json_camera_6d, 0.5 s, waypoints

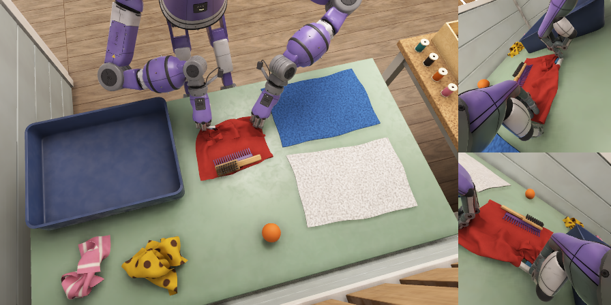R -82 -107 1132, 0 37 93, 11 92 -37, 0, tips 21 45 80, 17 49 125, 6 44 75, -10 40 67. L 110 -130 1155, -1 37 93, 51 -80 32, 21, tips 15 -29 125, 21 -65 125, 5 -64 126, -13 -65 122. Base. Camera 1040, 1 -37 -93
{"right": {"position": [-0.082, -0.107, 1.132], "rotation": [0.994, -0.105, 0.039, 0.112, 0.922, -0.371], "gripper": 0.000, "thumb": [0.021, 0.045, 0.080], "index": [0.017, 0.049, 0.125], "middle": [0.006, 0.044, 0.075], "ring": [-0.010, 0.040, 0.067]}, "left": {"position": [0.110, -0.130, 1.155], "rotation": [-0.860, -0.475, 0.185, 0.510, -0.797, 0.323], "gripper": 0.021, "thumb": [0.015, -0.029, 0.125], "index": [0.021, -0.065, 0.125], "middle": [0.005, -0.064, 0.126], "ring": [-0.013, -0.065, 0.122]}, "base": [0.000, 0.000, 0.000]}

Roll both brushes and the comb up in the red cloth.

{"right": {"position": [-0.100, -0.111, 1.136], "rotation": [0.994, -0.103, 0.043, 0.112, 0.924, -0.367], "gripper": 0.000, "thumb": [0.021, 0.045, 0.080], "index": [0.016, 0.049, 0.125], "middle": [0.006, 0.044, 0.074], "ring": [-0.010, 0.040, 0.066]}, "left": {"position": [0.110, -0.130, 1.157], "rotation": [-0.861, -0.474, 0.185, 0.509, -0.800, 0.318], "gripper": 0.022, "thumb": [0.015, -0.028, 0.125], "index": [0.021, -0.065, 0.126], "middle": [0.004, -0.065, 0.126], "ring": [-0.013, -0.065, 0.122]}, "base": [0.000, 0.000, 0.000]}
